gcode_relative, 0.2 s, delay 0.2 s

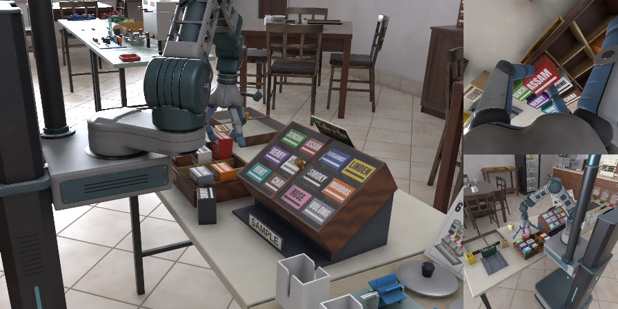R 404 186 112, -8 1 -100, -100 0 8, 39, tips 0 -28 158, 126 0 136, 0 29 158, -126 0 136. Base. Camera -166 -1065 594, 40 84 -37, 90 -43 1

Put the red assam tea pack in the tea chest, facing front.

G91 G1 X-0.3 Y0.0 Z-6.7 A0.0 B0.0 C0.0 S23.9
